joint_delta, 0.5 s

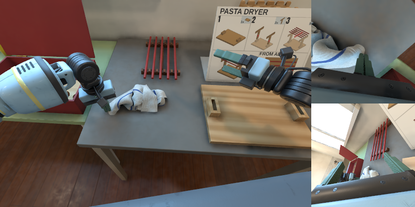R joints 58 77 -42 122 30 -8 -86, 553 -278 203, 81 57 -17, 27 -60 -75, 110. L joints 101 28 -85 84 77 -82 66, 563 135 13, 1 -7 -100, -19 98 -7, 2. Torso joints 387. Base. Head -8 53. Camera 194 -10 502, 60 -8 -80, -14 -99 0

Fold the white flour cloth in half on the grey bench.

R555474388478385695401500 L498499498497499501499499 E500500
